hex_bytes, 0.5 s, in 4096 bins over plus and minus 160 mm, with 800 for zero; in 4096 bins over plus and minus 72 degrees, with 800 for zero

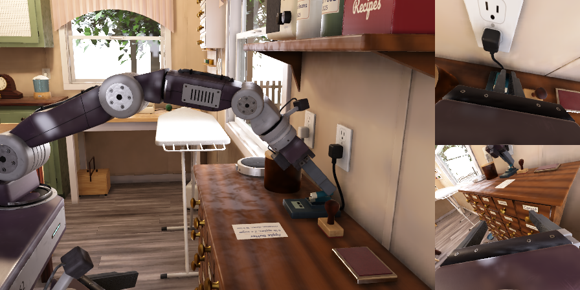R -90 357 500, 57 35 75, 78 6 -62, 110. L 242 286 791, 69 72 6, 8 0 -100, 12. Camera 348, 0 24 97, 100 -1 0

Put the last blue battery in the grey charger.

80080180080080080000080180481C800800800FFF
